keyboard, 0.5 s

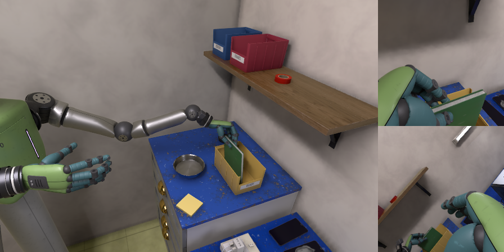R -247 365 442, 49 11 87, 87 -1 -49, 96, tips 15 -12 123, 21 106 124, 4 106 125, -13 107 122, -28 104 102. L 194 609 804, 40 76 -51, -92 29 -28, 5, tips 17 -35 124, 22 -57 126, 3 -54 125, -13 -52 121, -28 -52 110. Camera 800, 0 54 84, 100 -1 0

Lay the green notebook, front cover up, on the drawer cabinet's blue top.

L> a1 r77 s1 i1 l2 x5 thumb -1 -1 0 middle 0 -1 1
